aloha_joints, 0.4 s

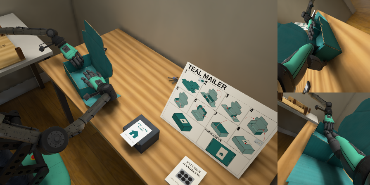R joints 53 28 -49 67 112 -66 -71, 532 -31 11, -11 46 -88, 12 88 45, 28, tips 51 106 74, 26 143 96, 4 153 102, -17 142 101, -40 123 85. L joints 60 58 -63 92 106 -49 -75, 542 188 26, 30 -10 -95, -7 99 -13, 13, tips 16 -42 122, 21 -69 124, 4 -72 124, -13 -73 121, -28 -73 109. Torso joints 230. Base. Camera 277 -842 848, 40 56 -73, 82 -57 0
[1.042, 1.009, -1.108, 1.609, 1.843, -0.852, -1.310, 0.14, 0.016, -0.042, 0.122, 0.021, -0.069, 0.124, 0.004, -0.072, 0.124, -0.013, -0.073, 0.121, -0.028, -0.073, 0.109, 0.919, 0.483, -0.855, 1.171, 1.949, -1.158, -1.248, 0.29, 0.051, 0.106, 0.074, 0.026, 0.143, 0.096, 0.004, 0.153, 0.102, -0.017, 0.142, 0.101, -0.040, 0.123, 0.085, 0.230, 0.000, 0.000, 0.000]

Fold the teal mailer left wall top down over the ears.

[0.856, 1.046, -0.974, 1.619, 2.074, -0.711, -1.619, 0.00, 0.020, -0.075, 0.104, 0.020, -0.053, 0.120, 0.004, -0.063, 0.121, -0.012, -0.065, 0.120, -0.028, -0.067, 0.109, 0.909, 0.474, -0.853, 1.148, 1.957, -1.163, -1.264, 0.29, 0.052, 0.105, 0.074, 0.026, 0.143, 0.096, 0.004, 0.153, 0.102, -0.017, 0.145, 0.097, -0.040, 0.122, 0.085, 0.230, 0.000, 0.000, -0.001]
